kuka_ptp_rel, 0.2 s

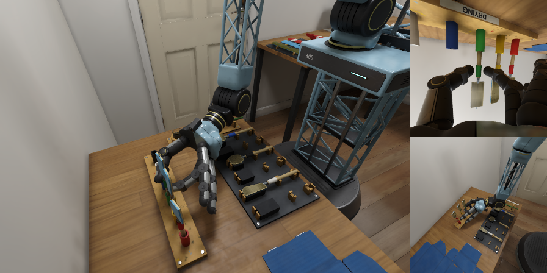R joints 0 50 11 118 -18 -56 -94, 832 206 102, 84 42 -35, -45 90 0, 20, tips 0 -23 175, 30 119 162, 0 21 178, -30 119 162. Torso joints 492. Camera 861 539 495, -28 -72 -64, -92 40 -4

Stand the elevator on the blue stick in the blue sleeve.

PTP_REL {A1 0.57, A2 -1.02, A3 -0.11, A4 2.07, A5 -0.58, A6 -0.13, A7 0.53}
GRIP(20.9)
SET_index({index_x 0.0, index_y 1.2, index_z -0.9})
SET_middle({middle_x 0.0, middle_y -0.5, middle_z 1.0})
SET_ring({ring_x 0.0, ring_y 0.7, ring_z -1.5})
